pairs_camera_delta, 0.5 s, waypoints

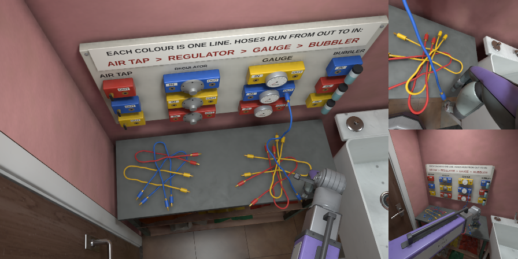R 394 220 1219, -19 69 70, 40 -59 70, 9, tips 15 28 122, 15 67 123, 6 36 87, -9 31 79, -18 32 70. Base. Camera 1277, 0 -40 -92

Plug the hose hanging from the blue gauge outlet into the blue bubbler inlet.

position x=-9 y=+10 z=+29 rotation rx=+0.7 ry=-0.4 rz=+1.0 grip=+4 thumb thumb_x=+0 thumb_y=-4 thumb_z=+0 index index_x=+0 index_y=+4 index_z=+0 middle middle_x=+0 middle_y=+0 middle_z=+1 ring ring_x=+0 ring_y=+1 ring_z=-1 little little_x=+0 little_y=-1 little_z=+1 | base forward=+0 left=+0 turn_left=+0.0
